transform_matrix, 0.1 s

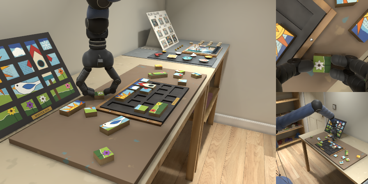R 665 -753 833, 0 0 -100, 99 11 1, 32, tips 0 -28 159, 15 27 160, -15 27 161. Base. Camera 594 104 1190, -8 -92 -38, -100 8 3
matrix: -0.110 0.994 0.005 0.665 0.994 0.110 0.004 -0.753 0.003 0.005 -1.000 0.833; gripper: 0.032; thumb: 0.000 -0.028 0.159; index: 0.015 0.027 0.160; middle: -0.015 0.027 0.161
base: 0.000 0.000 0.000

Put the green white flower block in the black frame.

matrix: -0.110 0.994 0.005 0.665 0.994 0.110 0.004 -0.753 0.004 0.005 -1.000 0.833; gripper: 0.028; thumb: 0.000 -0.026 0.157; index: 0.015 0.025 0.159; middle: -0.015 0.024 0.159
